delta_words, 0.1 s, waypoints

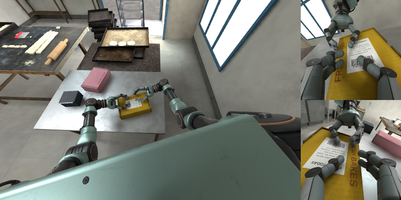R -111 657 421, -92 34 -20, -32 -35 88, 29, tips 0 -23 145, 12 23 146, -12 23 147. L -174 657 379, 88 34 33, 20 37 -91, 28, tips 0 23 145, 12 -22 147, -12 -22 147. Base. Camera 747, 0 86 51, 100 0 0

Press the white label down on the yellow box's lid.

R left 22 down 8 near 4 tipaway 1 open 2t500498501i500501500m500500500 L down 6 near 4 tipaway 0 open 7t500506501i500500500m500500500 B500500500
